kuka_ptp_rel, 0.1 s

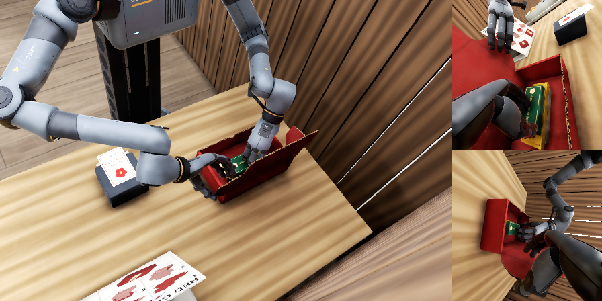R joints 42 63 -45 109 109 -43 -108, 590 -86 169, 65 40 -65, -53 85 -1, 59, tips 17 9 123, 27 85 125, 6 85 124, -16 84 121. L joints 14 30 -25 114 46 -75 -17, 519 105 71, 0 1 -100, -54 84 0, 34, tips 17 -21 124, 26 -71 125, 6 -73 124, -15 -72 121. Torso joints 657. Base. Camera 891 -428 1055, -36 40 -84, 56 81 14

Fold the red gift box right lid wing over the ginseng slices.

R: PTP_REL {A1 0.30, A2 1.82, A3 -3.12, A4 4.14, A5 -9.23, A6 4.91, A7 10.98}
R: GRIP(59.3)
L: PTP_REL {A1 -0.03, A2 0.04, A3 0.05, A4 0.12, A5 0.05, A6 -0.07, A7 0.04}
L: GRIP(35.2)
